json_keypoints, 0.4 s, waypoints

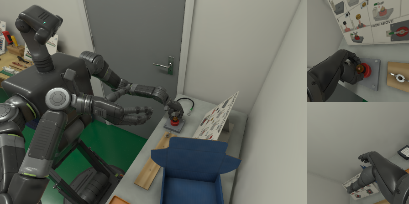R 423 -16 565, 40 90 -13, 90 -42 -14, 96, tips 15 -12 123, 21 106 124, 4 106 125, -13 107 122, -28 104 102. L 405 431 69, 0 -1 -100, -79 -62 1, 32, tips 15 -23 124, 24 -70 125, 6 -70 125, -10 -41 66, -21 -39 59. Base. Camera 678 -413 962, -34 67 -66, 89 45 0
{"right": {"points": [374.2, -124.7, 581.3, 370.7, 8.3, 573.0, 474.8, -40.6, 557.3], "thumb": [14.9, -12.1, 123.1], "index": [21.1, 105.6, 124.2], "middle": [3.9, 106.3, 125.3], "ring": [-12.5, 106.7, 121.6], "little": [-28.1, 104.3, 102.2]}, "left": {"points": [404.7, 432.6, 189.4, 384.4, 414.8, 69.7, 425.2, 446.8, 69.2], "thumb": [15.2, -23.2, 124.3], "index": [23.8, -70.1, 125.4], "middle": [6.2, -70.0, 125.2], "ring": [-10.0, -40.5, 66.3], "little": [-21.0, -39.0, 59.2]}, "base": [0.0, 0.0, 0.000]}

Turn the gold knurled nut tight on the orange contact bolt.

{"right": {"points": [375.4, -125.8, 580.9, 372.0, 7.2, 572.5, 476.0, -41.7, 556.9], "thumb": [14.9, -12.0, 123.1]}, "left": {"points": [405.9, 429.8, 189.7, 403.9, 408.2, 69.7, 406.4, 450.7, 69.6], "thumb": [15.2, -28.2, 124.3], "index": [23.8, -65.1, 125.4], "middle": [6.2, -65.0, 125.2], "ring": [-10.0, -40.5, 65.8], "little": [-21.1, -39.1, 58.8]}, "base": [-1.0, -0.7, 0.000]}
